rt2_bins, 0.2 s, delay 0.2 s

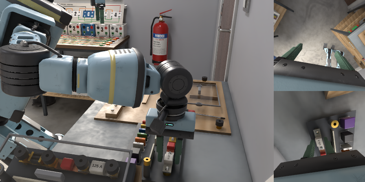R 376 -661 848, 0 0 -100, -85 52 0, 31. L 418 369 1046, 0 0 -100, 0 -100 0, 110. Base. Camera 128 -1147 1255, 29 87 -39, 95 -32 0

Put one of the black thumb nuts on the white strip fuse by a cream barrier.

0 128 128 148 128 128 128 183 128 128 128 128 128 128 0 128 128 128
